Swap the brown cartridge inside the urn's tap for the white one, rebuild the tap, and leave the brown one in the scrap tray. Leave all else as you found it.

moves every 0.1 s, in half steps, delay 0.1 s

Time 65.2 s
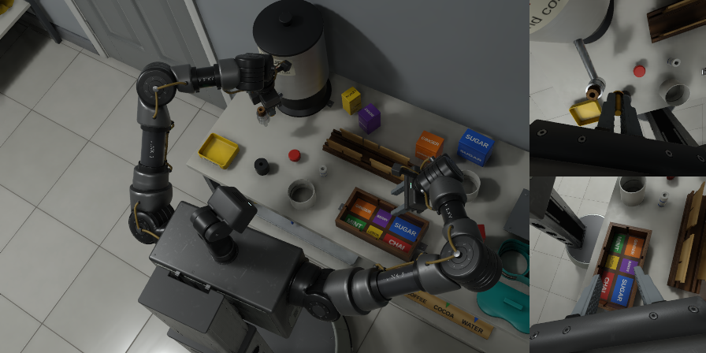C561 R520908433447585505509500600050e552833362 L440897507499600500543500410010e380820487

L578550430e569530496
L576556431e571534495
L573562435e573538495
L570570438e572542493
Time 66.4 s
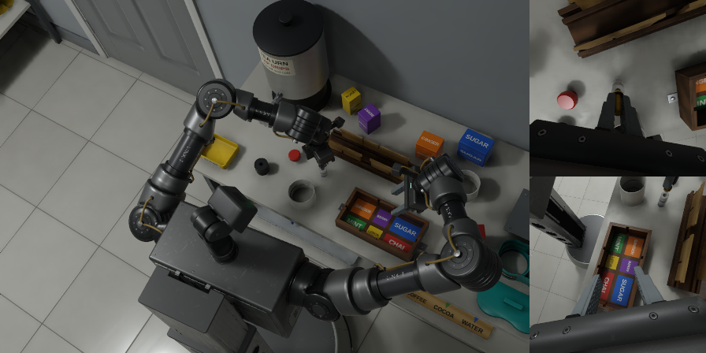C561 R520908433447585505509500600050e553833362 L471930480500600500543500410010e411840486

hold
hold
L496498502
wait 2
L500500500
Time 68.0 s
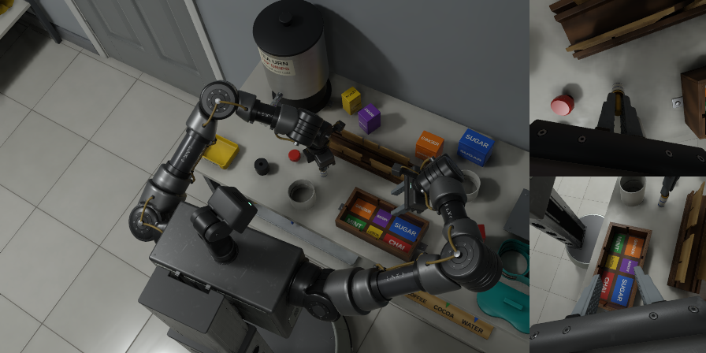C561 R520908433447585505509500600050e553833362 L471935480500600500543500410010e413843488

L500502500500500500514
hold
hold
hold
L500496500
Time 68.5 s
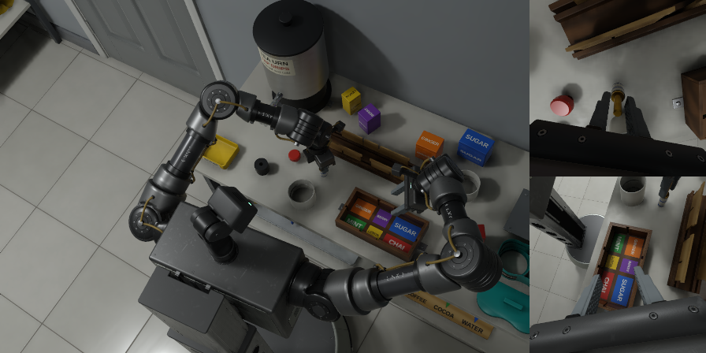C561 R520908433447585505509500600050e553833362 L471935480500600500543500410024e413844488

L499476498e493478490
L498450501
L492422506
L483408515500500500520
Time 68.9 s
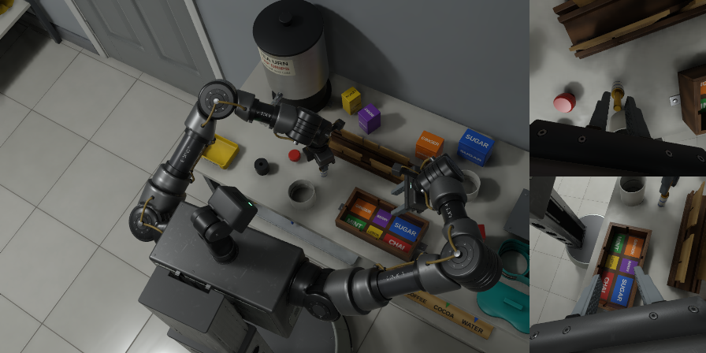C561 R520908433447585505509500600050e552833362 L471931480500600500543500410024e412840486

L463406533
L443416549
L428428563e423452510
L421440568e421458511
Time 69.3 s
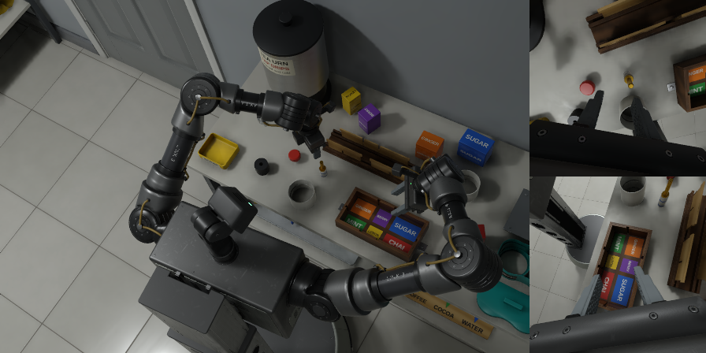C561 R520908433447585505509500600050e552833362 L464913486500600500543500410044e402830485

L417448572e420466513
L416456575e423474514
L414466576e426480513
L414474576e430486511
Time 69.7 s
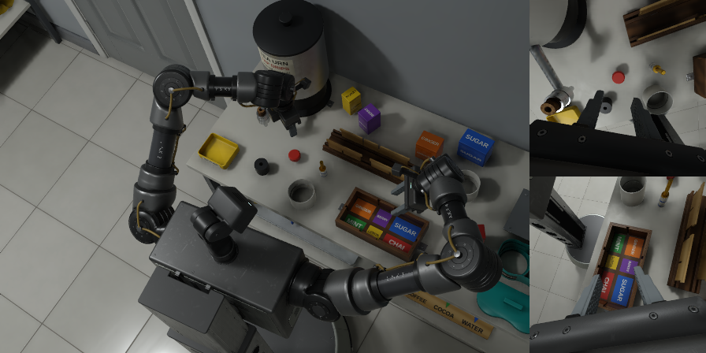C561 R520908433447585505509500600050e553833362 L449903500500600500543500410044e386823488

L417488572e436494515
L425502566e446502517
L451524545
L475538523
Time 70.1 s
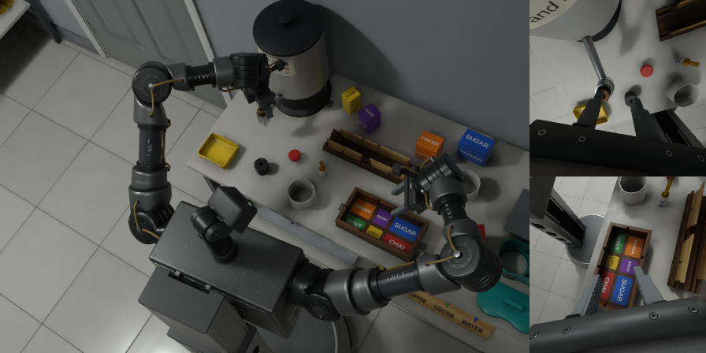C561 R520908433447585505509500600050e553833362 L432900514500600500543500410044e373821491

L492538506
L498530501
L502516499
hold
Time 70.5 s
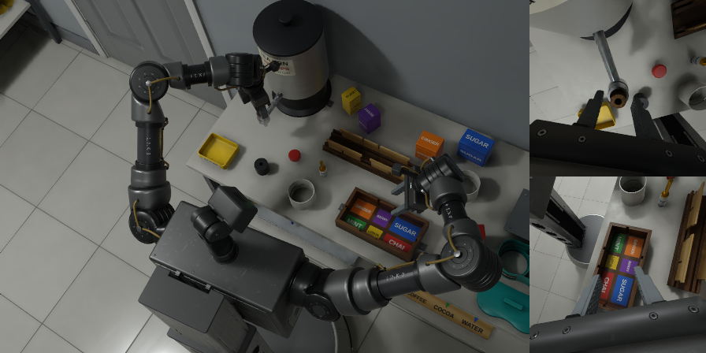C561 R520908433447585505509500600050e553833362 L429906517500600500543500410044e370825495

hold
L500500500500500500460
L500500500500500500460
L500500500500500500460
hold
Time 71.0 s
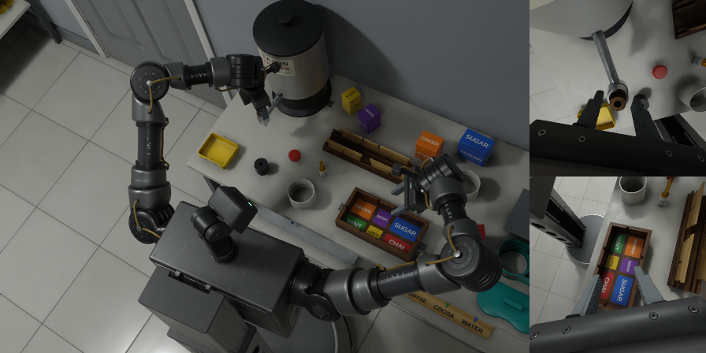C561 R520908433447585505509500600050e552833362 L429907517500600500543500410044e370825495

L499500498500500500472
hold
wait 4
L500486500
L500474500
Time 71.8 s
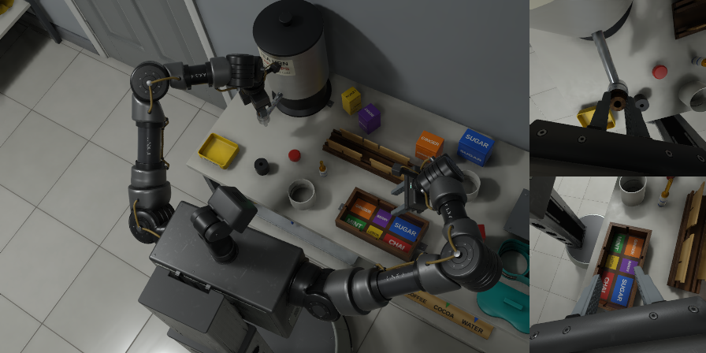C561 R520908433447585505509500600050e552833362 L429907517500600500543500410022e370825495

L500460500
L499448498
L499442498
L494444496
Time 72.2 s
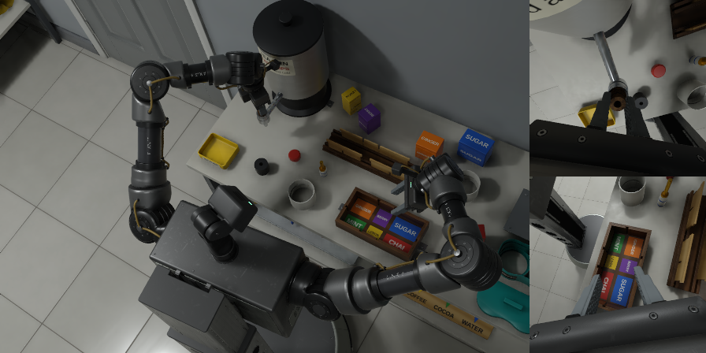C561 R520908433447585505509500600050e552833362 L429904517500600499543500410023e371824494

L472466491
L446490488e446486492
L421514482e415496502
L404534474e400510512
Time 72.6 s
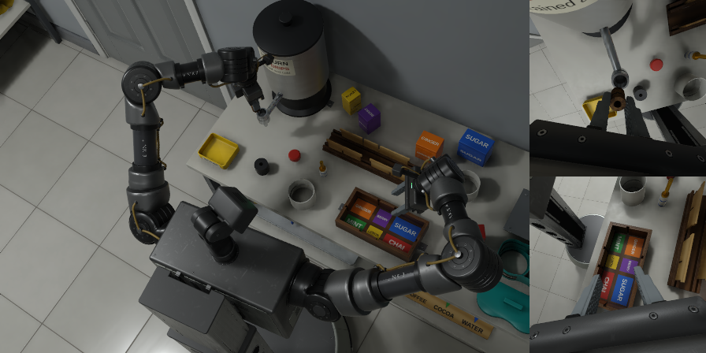C561 R520908433447584505509500600050e553833362 L424896516500600501543501410023e365819490

L399550472e394524519
L402562475e400532518
L409572476e411538518
L414578476e418544519
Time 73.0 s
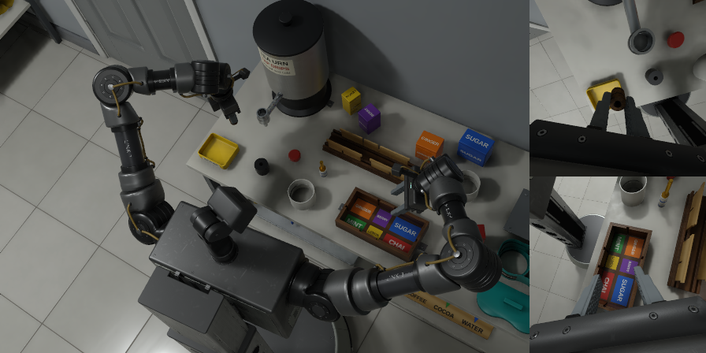C561 R520908433447585505509500600050e553833362 L405905511500600501543500410023e345823493

L426586479e433550523
L440590484e449552524
L462578489
L480560496
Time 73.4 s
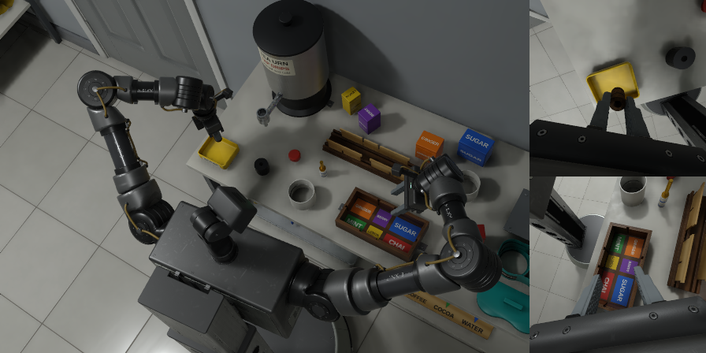C561 R520908433447585505509500600050e552833362 L390921507500600500543500410023e332832497

L495534498
hold
hold
hold
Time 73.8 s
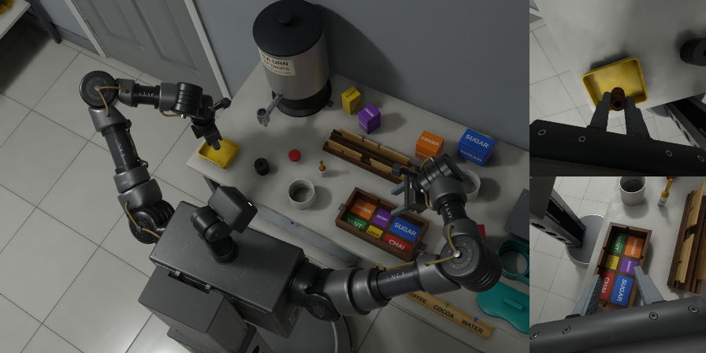C561 R520908433447585505509500600050e552833362 L388930506500600500543500410023e331837500

hold
L500516500
L500532500
L500544500e501542526
L498542501
